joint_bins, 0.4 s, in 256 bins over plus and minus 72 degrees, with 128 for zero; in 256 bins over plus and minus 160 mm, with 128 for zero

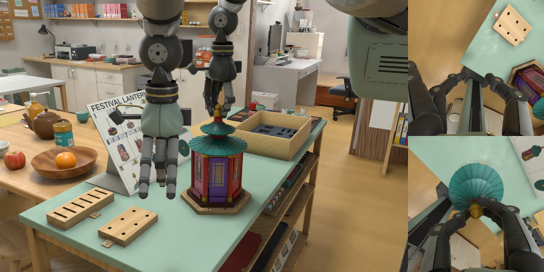R joints 129 4 -131 113 -42 23 -128, 443 -16 1074, -1 0 -100, 80 -60 -1, 19, tips 0 -18 144, 23 11 146, 0 18 146, -23 92 138. L joints 116 57 -128 126 -70 2 -88, 419 300 1022, 0 1 -100, 47 -88 -1, 33, tips 0 26 144, 23 -103 129, 0 -24 147, -23 -103 129. Torso joints 842. Base. Camera 78 792 1310, 43 -84 -33, -89 -46 1

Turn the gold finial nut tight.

119 133 140 127 112 124 209 8 128 133 124 128 125 126 128 124 126 128 121 132 128 128 128 128 128 128 128 67 128 128 128 128 128 128 128 128 128 128 128 128 128 128 128 128
